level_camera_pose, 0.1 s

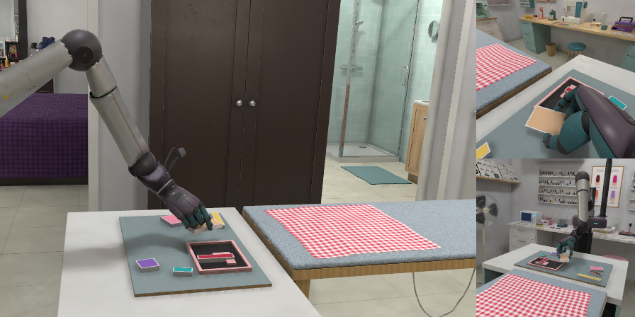R -67 531 1439, 45 81 37, 64 0 -77, 28, tips 15 17 124, 14 75 126, 6 44 65, -10 41 59, -22 41 53. Base. Camera 604, 1 23 97, 100 -6 0
R483633610545581537564500423028t500500500i500500500m500500500r500500500l500500500 B500500500

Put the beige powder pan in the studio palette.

R483633607535581546578501438013t501507499i501493499
